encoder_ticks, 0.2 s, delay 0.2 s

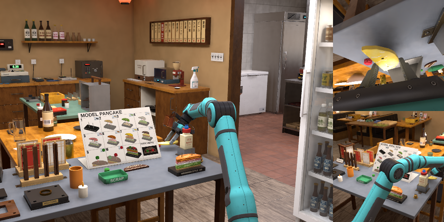R joints 15 33 71 40 88 -109, 941 -89 49, 2 66 -75, -100 4 1, 55. Base. Camera -963 861 645, 88 -43 -19, -44 -90 1
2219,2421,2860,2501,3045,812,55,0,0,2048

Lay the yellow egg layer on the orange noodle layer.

2219,2322,2911,2524,2889,1066,45,0,0,2048
